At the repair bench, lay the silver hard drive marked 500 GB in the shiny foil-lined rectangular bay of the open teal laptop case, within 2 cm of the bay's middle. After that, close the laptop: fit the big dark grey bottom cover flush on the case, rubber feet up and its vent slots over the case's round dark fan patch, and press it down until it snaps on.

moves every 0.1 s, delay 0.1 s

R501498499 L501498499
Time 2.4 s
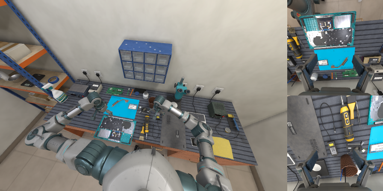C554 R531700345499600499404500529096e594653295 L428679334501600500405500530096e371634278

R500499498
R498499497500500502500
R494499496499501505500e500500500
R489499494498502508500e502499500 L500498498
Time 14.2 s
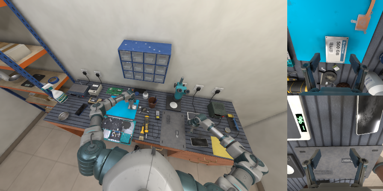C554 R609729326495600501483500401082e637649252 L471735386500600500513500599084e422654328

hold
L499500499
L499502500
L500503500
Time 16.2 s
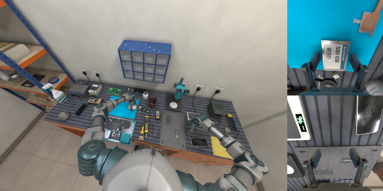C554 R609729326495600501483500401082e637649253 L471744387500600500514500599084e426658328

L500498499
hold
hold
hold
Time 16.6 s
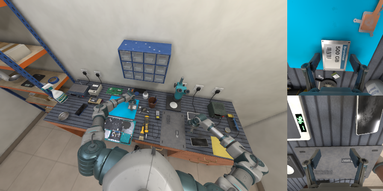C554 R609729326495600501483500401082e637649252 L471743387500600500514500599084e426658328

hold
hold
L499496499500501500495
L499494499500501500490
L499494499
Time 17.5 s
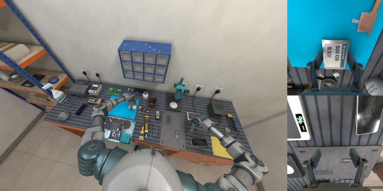C554 R609729326495600501483500401082e637649252 L471742387500600500515500599069e425657328

L499497499500500500493
L499494498500500500504
L498489497
L493484491
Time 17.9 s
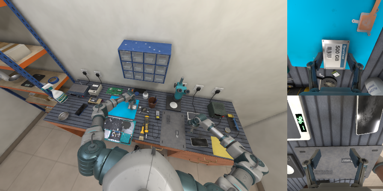C554 R609729326495600501483500401082e637649252 L471740387500600500515500599069e424656328

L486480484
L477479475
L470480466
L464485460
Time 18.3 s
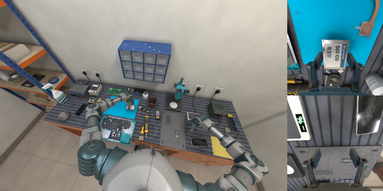C554 R609729326495600501483500401082e637649252 L464732379500600501515499599069e408652322

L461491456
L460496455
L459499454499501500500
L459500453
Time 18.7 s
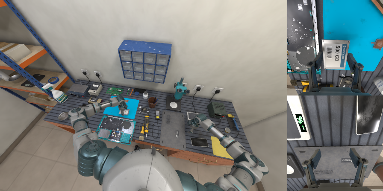C554 R609729326495600501483500401082e637649252 L448729360500600501516499599062e389644309

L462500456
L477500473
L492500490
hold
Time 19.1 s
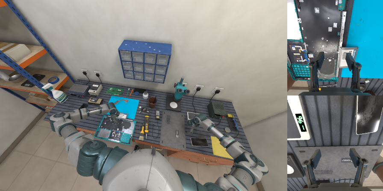C553 R610728326495600501483500401082e638649253 L436730346500600501516499599063e381638301

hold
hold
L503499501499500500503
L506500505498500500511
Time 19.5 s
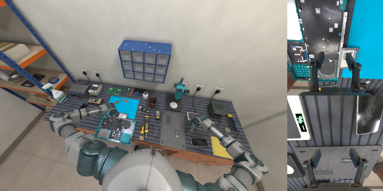C554 R609729326495600501483500401082e637649253 L436730346500600500516500599063e381639301

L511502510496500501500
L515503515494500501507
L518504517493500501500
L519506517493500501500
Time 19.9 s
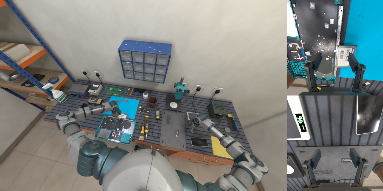C554 R609729326495600501483500401082e637649253 L440732352499600492516508598081e388645308

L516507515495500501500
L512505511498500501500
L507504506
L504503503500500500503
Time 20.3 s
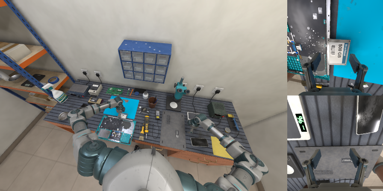C554 R609729326495600501483500401082e637649252 L447735358498599486516514598081e396650313

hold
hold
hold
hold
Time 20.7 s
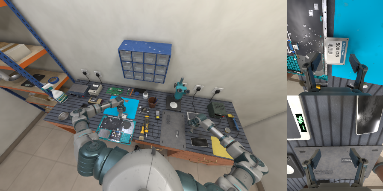C554 R609729326495600501483500401082e637649252 L447736358498599486516515598081e396650314

hold
hold
hold
L500500500
L499502500
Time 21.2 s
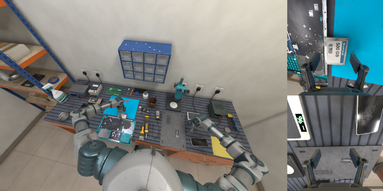C554 R609729326495600501483500401082e637649253 L447736359498599486516514598084e396650314

L499503500
L500503499
L500504498
L500504498
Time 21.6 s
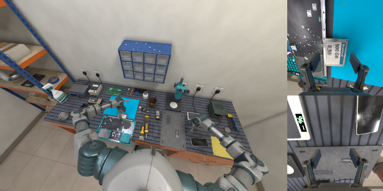C554 R609729326495600501483500401082e637649253 L447738359498599486516515598084e397651314

L500503499
L500503499
L500503498
L500502498
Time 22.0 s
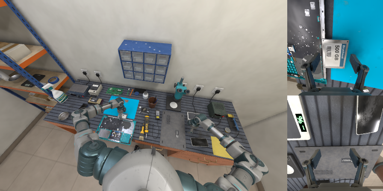C554 R609729326495600501483500401082e637649253 L447740359498599486516515598084e398652314

L500502498
L500502499
L500502499
L500502499
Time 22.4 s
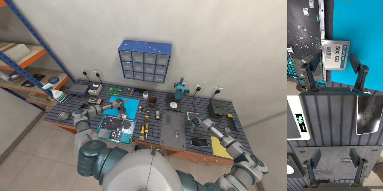C554 R609729326495600501483500401082e637649253 L447742358498599486516514598084e398653314

L500498499
hold
hold
hold
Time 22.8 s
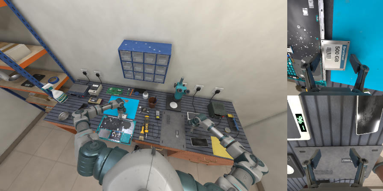C554 R609729326495600501483500401082e637649253 L447741358498599486516514598084e398653314

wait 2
L500497499500500500494
L500496499500500500489
L500495499
L500496499500500500488
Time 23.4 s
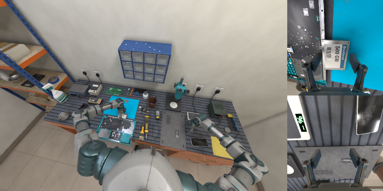C554 R609729326495600501483500401082e637649253 L447741358498599486516514598073e397652314

hold
hold
hold
L501498499500500500493
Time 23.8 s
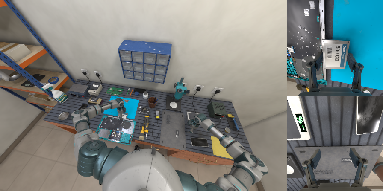C554 R609729326495600501483500401082e637649253 L447740358498599486516514598069e397652314

L501498499500500500504
L500498499
L499495498
L498490496
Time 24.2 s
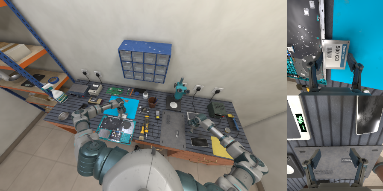C554 R609729326495600501483500401082e637649252 L447740358498599486516514598069e397652314

L493485491
L487482484
L479482475501500500500
L472485467502500500500
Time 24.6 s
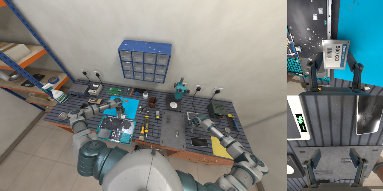C554 R609729326495600501483500401082e637649252 L443734353498599486516514598069e389646308

L466491460503500499500
L463496456504500499500
L462499455505500499500
L462500455505500499500
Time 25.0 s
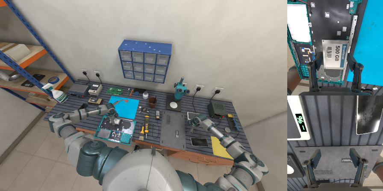C554 R609729326495600501483500401082e637649253 L429731336499600493516507598069e376633294

L464502457504501500500
L467504461504501500500
L473506467
L478506474501500500500
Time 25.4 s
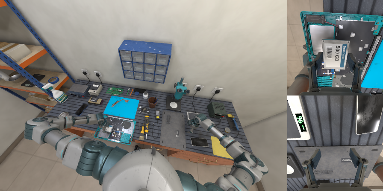C554 R609728326495600501483500401082e638649253 L414733318500600499517501599069e370619285

L486505482
L492503489
L497501495
hold
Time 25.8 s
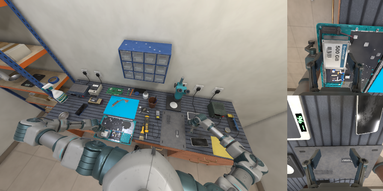C554 R610728326495600501483500401082e638649253 L408736312500600499517501599069e370617283

hold
hold
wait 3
L501498500501500500500
hold
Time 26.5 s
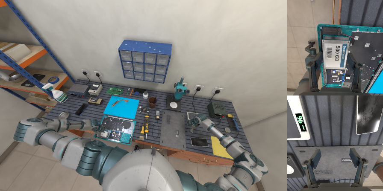C554 R609729326495600501483500401082e638649253 L408736312500600500517500599069e370617283

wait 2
L500499499
L500501499
L500502500
L500502500500501500500
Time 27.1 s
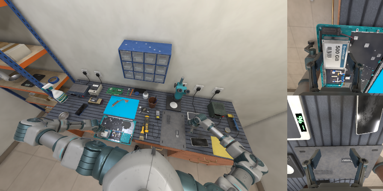C554 R610729326495600501483500401082e638649253 L408737312500600500517500599069e370618283

L500502500
L501503499
L501504499
L501503499
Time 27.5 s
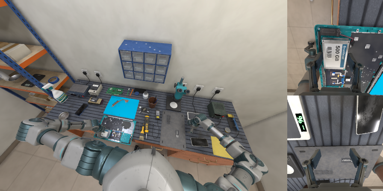C554 R610729326495600501483500401082e638649253 L408739312500600500518500598069e370620284

L500502499
L500502499
L500502499
L501498499
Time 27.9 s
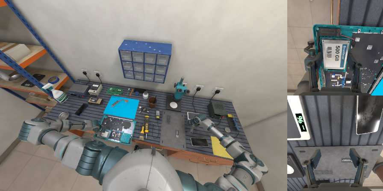C554 R609729326495600501483500401082e637649253 L408740312500600499518501598069e371621285

hold
hold
hold
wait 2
L500498498500500500510
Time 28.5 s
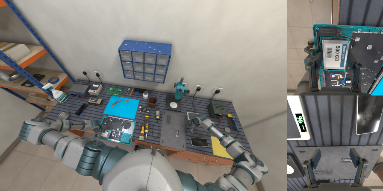C554 R609729326495600501483500401082e637649253 L408740312500600500518500598069e370621285

L500498498500500500509
hold
hold
L501498500500500500490
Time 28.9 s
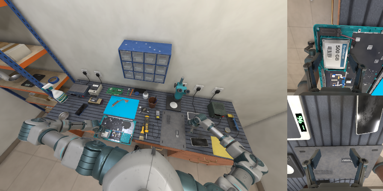C554 R609729326495600501483500401082e637649253 L408740312500600500518500598078e370621284

L502494500
L504489500500500500504
L512482501
L522476503501500500505
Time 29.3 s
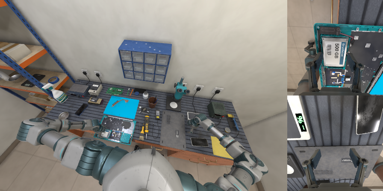C554 R610728326495600501483500401082e638649253 L411736313500600499518501598075e370619284

L534473505
R501500498 L544473507500500500496
L552478509
R501500499 L557485510500500500491
